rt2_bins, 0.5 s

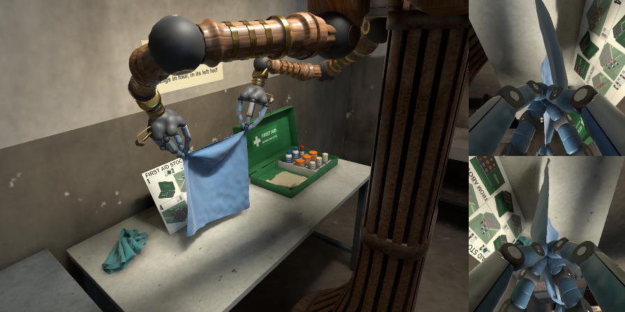R 540 7 1236, 5 42 -91, -50 79 34, 0, tips 0 -10 181, 10 1 179, 0 10 180, -10 -1 178. L 583 375 1239, -4 -42 -91, 77 56 -30, 0, tips 0 9 180, 11 2 181, 1 -10 179, -10 -1 178. Base. Camera -231 1122 1678, 56 -73 -40, -81 -59 -5

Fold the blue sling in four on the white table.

0 128 128 128 128 128 128 255 128 128 128 128 128 128 128 128 128 128 128 128 128 128 128 128 128 128 255 128 128 128 128 128 128 128 128 128 128 128 128 128 128 128
